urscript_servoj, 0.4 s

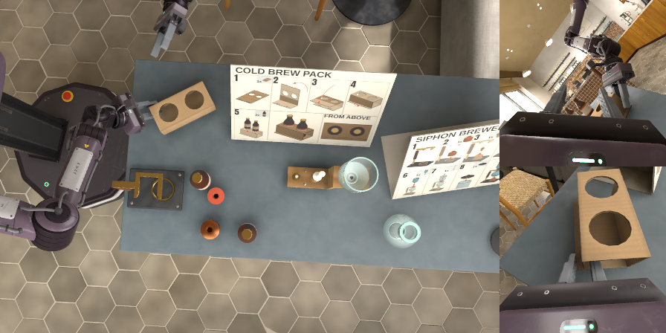R joints 71 6 -131 93 -2 -49 -71, 420 116 21, 57 43 -70, 62 -79 2, 22. L joints 47 51 -91 52 -35 104 134, 429 262 153, -7 -97 24, -54 -17 -82, 56. Torso joints 774. Camera 769 -129 1436, -2 9 -100, 98 19 -1
servoj([1.2369, 0.1117, -2.2843, 1.6272, -0.0390, -0.8529, -1.2356]) # right
rq_move(204) # right
servoj([0.8251, 0.8964, -1.5928, 0.9127, -0.6031, 1.8151, 2.3386]) # left
rq_move(125) # left
set_torso([0.774])

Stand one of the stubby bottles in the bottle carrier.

servoj([1.3059, 0.2824, -2.1392, 1.9346, -0.2384, -0.9982, -1.1772]) # right
rq_move(176) # right
servoj([0.8062, 1.1298, -1.4179, 1.2879, -0.4410, 1.4876, 1.9126]) # left
rq_move(97) # left
